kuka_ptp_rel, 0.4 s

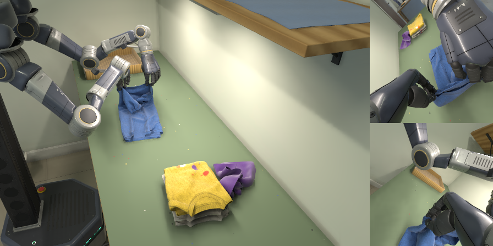R joints 26 53 -73 91 80 -59 -36, 438 79 915, 2 26 -97, 7 96 26, 0, tips 14 34 124, 20 48 125, 4 46 125, -13 47 121, -27 49 109. L joints 6 57 -25 60 45 -99 -56, 576 86 915, -3 21 -98, -17 96 21, 0, tips 12 -42 124, 20 -52 126, 4 -58 124, -13 -50 121, -28 -52 109. Torso joints 568. Base. Camera 370 -1224 1563, 24 79 -56, 96 -28 1

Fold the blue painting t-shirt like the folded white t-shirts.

R: PTP_REL {A1 0.61, A2 -0.21, A3 0.00, A4 0.25, A5 0.27, A6 -0.17, A7 -0.45}
L: PTP_REL {A1 -0.37, A2 0.14, A3 -0.12, A4 -0.11, A5 -0.14, A6 0.10, A7 0.34}
SET_base({forward 0.1, left -60.4, turn_left 0.02})
